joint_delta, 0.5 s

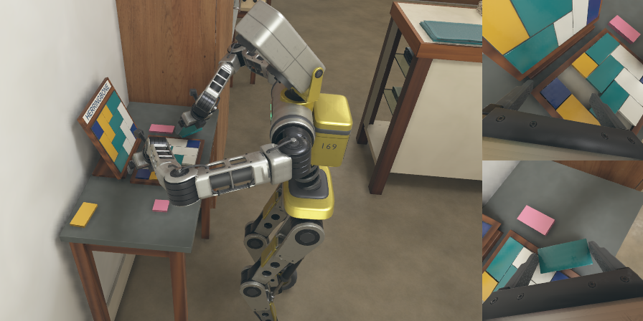R joints 82 54 -104 124 -135 93 122, 419 -274 57, 38 -40 -83, -73 -69 0, 98. L joints 82 24 -101 89 -109 41 18, 529 -18 52, 35 -47 -81, -81 -58 -2, 109. Torso joints 436. Base. Camera 167 1082 1017, 2 -77 -63, -100 -7 6

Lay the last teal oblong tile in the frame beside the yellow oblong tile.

R487355499535470511462495 L497567509433438498631500 B500500500
